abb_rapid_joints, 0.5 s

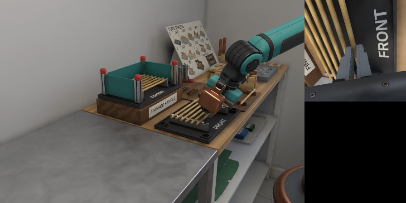R joints -65 -2 111 -24 58 -26, 389 525 47, 41 8 -91, -89 -18 -42, 7. Base. Camera -117 1295 439, 67 -65 -36, -70 -71 -1
MoveAbsJ [-65.0,-2.2,111.0,-23.8,58.0,-25.9], vmax, fine, tool0;
g_MoveTo 6.6;
Set_base [0.0,0.0,0.0];

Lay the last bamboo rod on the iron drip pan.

MoveAbsJ [-65.0,-2.3,110.4,-23.5,58.8,-26.3], vmax, fine, tool0;
g_MoveTo 21.6;
